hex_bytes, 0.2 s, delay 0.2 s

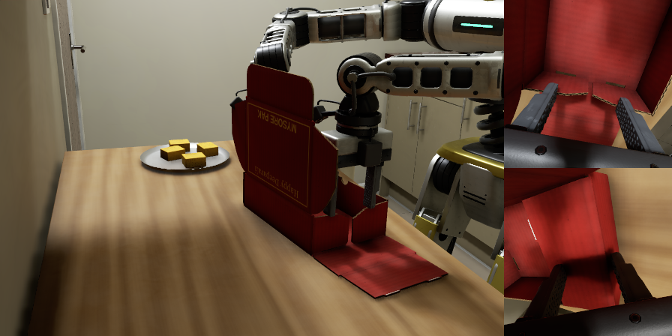R 75 329 983, 16 94 -30, -45 34 82, 54. L 162 329 790, -2 100 -1, 88 2 47, 70. Base. Camera 405, 0 32 95, 100 -1 0

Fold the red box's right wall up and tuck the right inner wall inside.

83582B87C66B9F677B8188008008008008008005CA800800800
